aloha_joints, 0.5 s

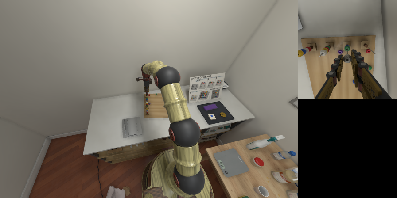R joints -5 38 17 68 0 57 104, 751 64 996, 1 0 -100, 99 -16 1, 20. Torso joints 260. Base. Head -11 51. Camera 55 178 1746, 62 -12 -78, -19 -98 0
[-0.087, 0.659, 0.292, 1.183, 0.000, 0.997, 1.815, 0.15, 0.260, 0.000, 0.000, 0.000, -0.191, 0.882]

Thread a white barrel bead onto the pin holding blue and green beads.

[-0.090, 0.664, 0.300, 1.185, 0.000, 0.976, 1.818, 0.11, 0.260, 0.000, 0.000, 0.000, -0.190, 0.882]
